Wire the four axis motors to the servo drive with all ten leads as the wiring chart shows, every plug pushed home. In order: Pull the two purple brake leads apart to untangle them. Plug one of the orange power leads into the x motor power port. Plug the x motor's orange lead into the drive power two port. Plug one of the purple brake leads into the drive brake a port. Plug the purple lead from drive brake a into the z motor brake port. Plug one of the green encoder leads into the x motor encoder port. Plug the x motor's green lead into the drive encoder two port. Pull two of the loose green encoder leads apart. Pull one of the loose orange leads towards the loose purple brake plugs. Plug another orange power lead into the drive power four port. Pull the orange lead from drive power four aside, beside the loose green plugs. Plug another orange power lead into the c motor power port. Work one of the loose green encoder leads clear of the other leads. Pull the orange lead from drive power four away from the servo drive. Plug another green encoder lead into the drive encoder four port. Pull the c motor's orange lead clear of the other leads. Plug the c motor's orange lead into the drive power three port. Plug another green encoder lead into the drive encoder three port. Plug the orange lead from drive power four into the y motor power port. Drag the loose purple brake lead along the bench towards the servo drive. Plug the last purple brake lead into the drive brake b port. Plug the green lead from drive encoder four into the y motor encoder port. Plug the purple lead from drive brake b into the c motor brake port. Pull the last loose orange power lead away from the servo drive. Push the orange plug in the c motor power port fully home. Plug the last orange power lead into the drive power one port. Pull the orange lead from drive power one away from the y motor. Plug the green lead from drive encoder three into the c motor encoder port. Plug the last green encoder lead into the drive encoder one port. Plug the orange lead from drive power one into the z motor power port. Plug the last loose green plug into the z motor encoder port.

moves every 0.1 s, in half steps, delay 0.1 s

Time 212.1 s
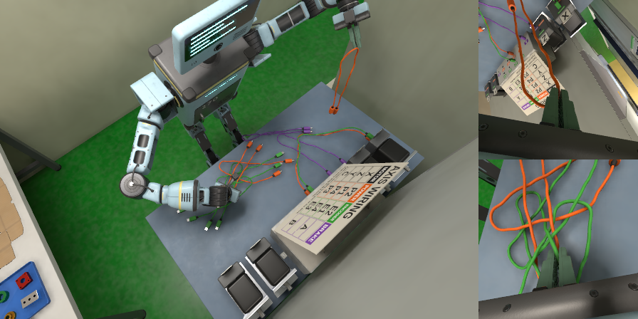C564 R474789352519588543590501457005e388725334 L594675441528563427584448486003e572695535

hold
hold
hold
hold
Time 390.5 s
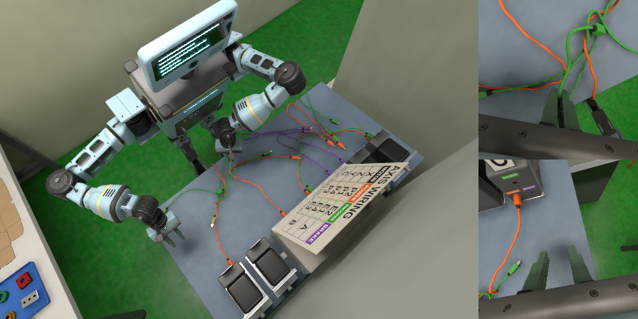C564 R423763290532587462424500435031e331711331 L471778385501599486400501500004e534688420

L494546532502500500500e497524489
L495542530e498522491
L495532521e496518491
L497520512
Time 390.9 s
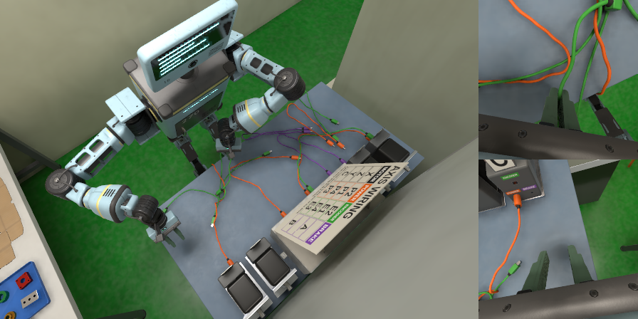C564 R424762290532587462424500435031e331710331 L470786391500599486400500500004e534692418

L499510506
L500498500
hold
hold
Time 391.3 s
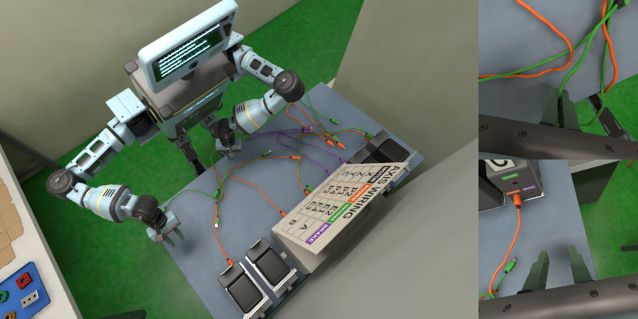C564 R423762290532587462424500435031e331711331 L470788392500599486400500500004e533693417

hold
hold
hold
L505492503
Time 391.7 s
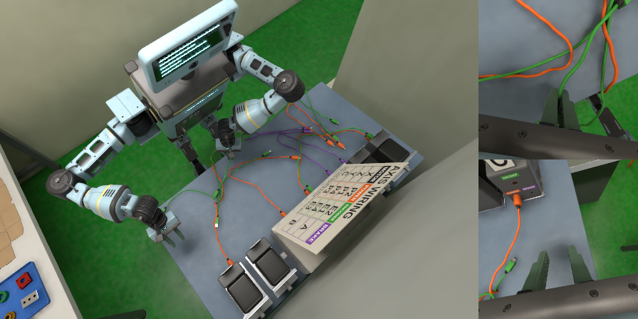C564 R424763290532587462424500435031e331711331 L470788392500599486400500500004e533693417

L511484507500498500500
L516470512
L522458518502496500500
L527450517500494500500
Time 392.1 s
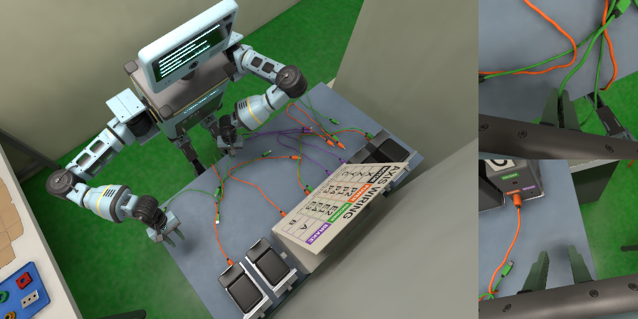C564 R424763290532587462424500435031e331711331 L474782394500599486400500498004e537689423

L526448513500494500500
L522448501500490500500
L520448486500486500500e505462528
L517448473498484500500
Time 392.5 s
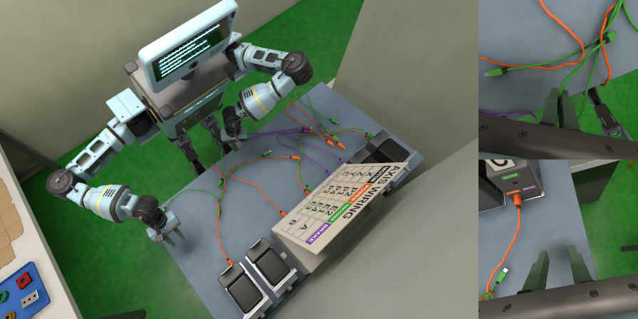C564 R424763290532587462424500435031e331711331 L478772395501599486400500492004e541683429

L514448466498480500500
L515450465498478500500
L517448465498480500500
L515450465498480500500
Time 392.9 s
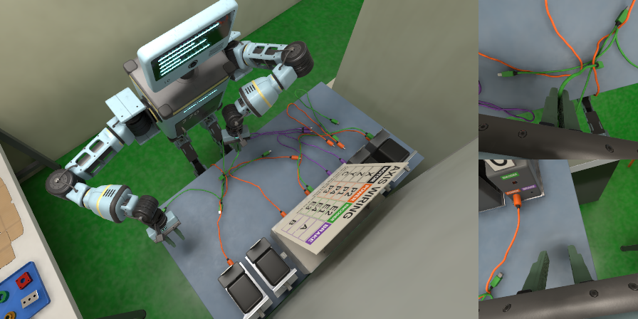C564 R424763290532587462424500435031e331710331 L481760388504599485403500477004e540676433

L516454461498478500500
L515464454499476498500e483480494
L514474450499476498500e482486487
L516480444498474500500e480494481
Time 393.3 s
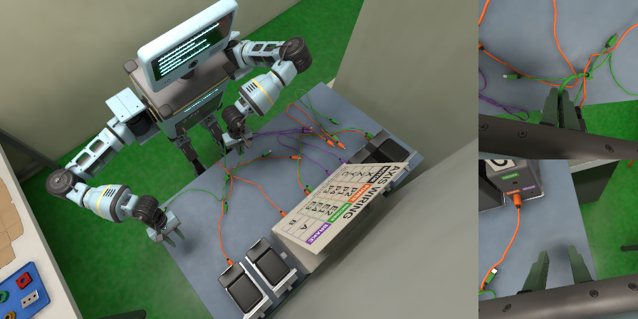C564 R424763290532587462424500435031e331710331 L485751378507599485408501461004e538672434

L515484440498472500500e479498476
L514488442500472500500e476502471
L514490444500474500500e478502474
L511492453498480500500
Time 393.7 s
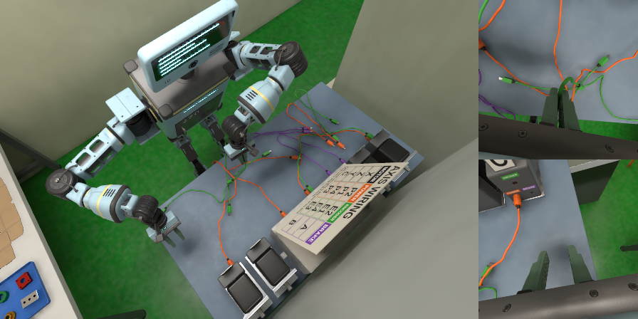C564 R424762290532587462424500435031e331711331 L488748366510599487418501443004e534672428

L508494469498486500500
L503500486500492500500
L500510498
L496526509
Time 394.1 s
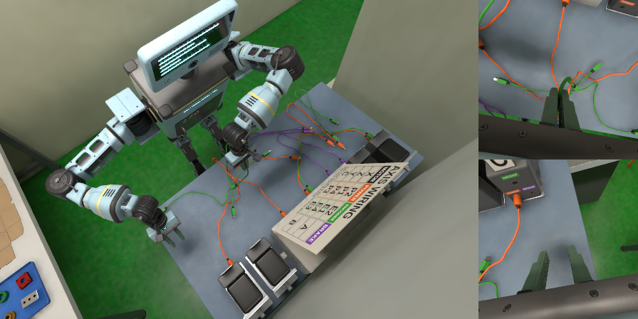C564 R424763290532587462424500435031e331710331 L489748360511599488424501436004e531673424

L490538516
L489546520
L489552520
L486554521502500500500e499516489
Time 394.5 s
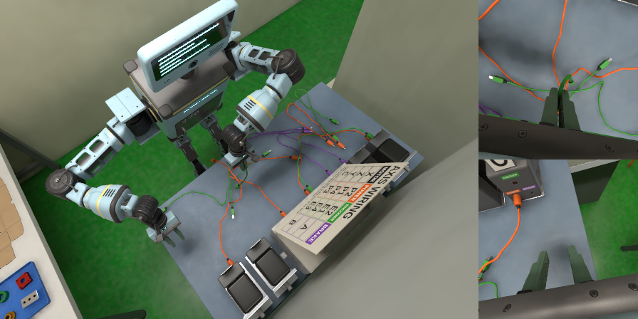C564 R424763290532587462424500435031e331710331 L487758364511599488423501436004e531677423

L486554521e497514489
L486552523e500518490
L483548527501500502500e499518489
L480548530
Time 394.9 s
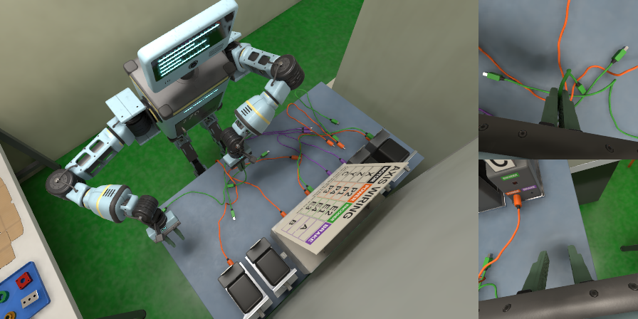C564 R423762290532587462424500435031e331711331 L484768369511599488423501436004e531679421

L480546532
L480544532
L478546532502500500500
L480542530
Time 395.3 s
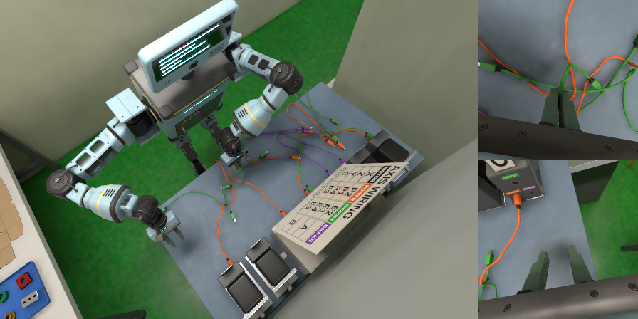C564 R424762290532587462424500435031e331711331 L479780376510599489424501436004e530685417

L480538530
L486530523
L490518514501500502500
L494508507
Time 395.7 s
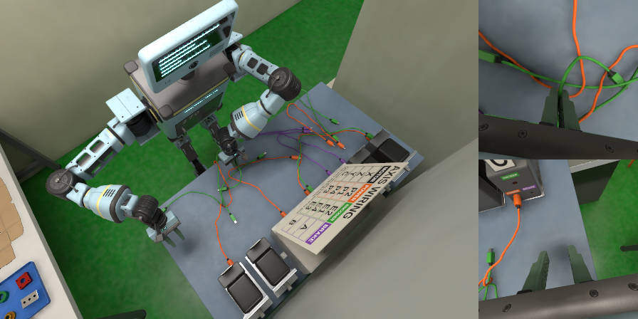C564 R423763290532587462424500435031e331711331 L476786381510599490423501436004e529688415

L500504502
hold
hold
hold
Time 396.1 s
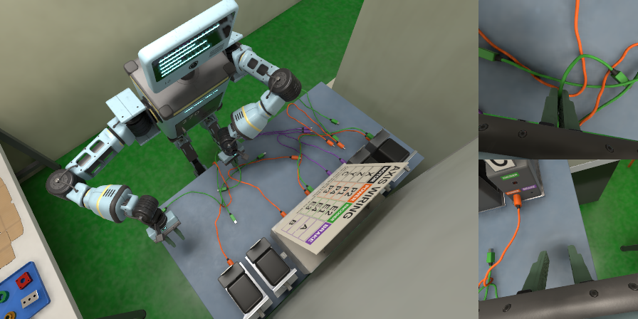C564 R424763290532587462424500435031e331711331 L476786382509599490423501436004e529689415

hold
hold
hold
hold
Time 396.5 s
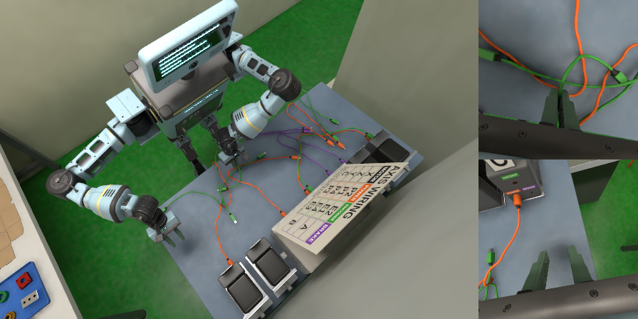C564 R424763290532587462424500435031e331711331 L476786382509599490423501436004e529689415

hold
hold
hold
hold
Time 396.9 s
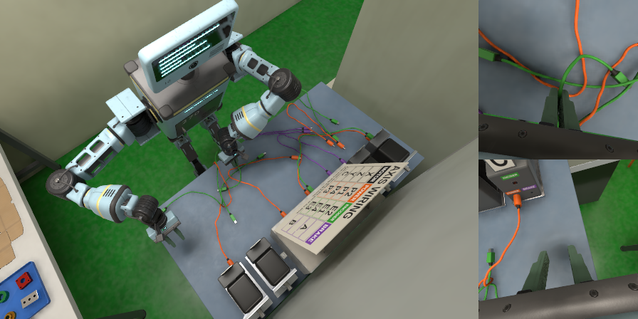C564 R424763290532587462424500435031e331711331 L476786382509599490423501436004e529689415

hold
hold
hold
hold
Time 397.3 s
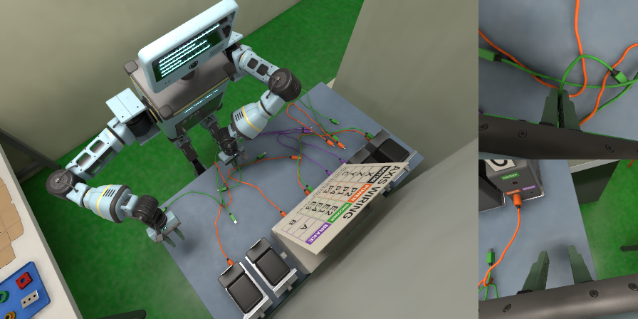C564 R424763290532587462424500435031e331711331 L476786382509599490423501436004e529689415

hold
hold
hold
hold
